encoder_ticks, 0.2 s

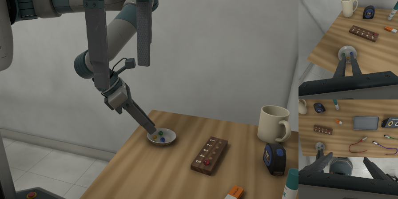R joints 108 17 -93 72 -75 98 -124, 689 -76 1109, 0 0 -100, 0 -100 0, 128. L joints 96 22 -121 117 -127 89 -42, 615 168 851, 51 35 -79, 57 -82 1, 20. Torso joints 675. Camera 932 -460 1244, -42 82 -40, 89 45 0
3276,2240,992,2867,1200,3158,633,128,3141,2301,677,3384,607,3066,1571,20,675

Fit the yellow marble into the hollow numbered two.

3276,2240,992,2866,1200,3158,633,128,3128,2308,666,3369,588,3051,1564,20,675
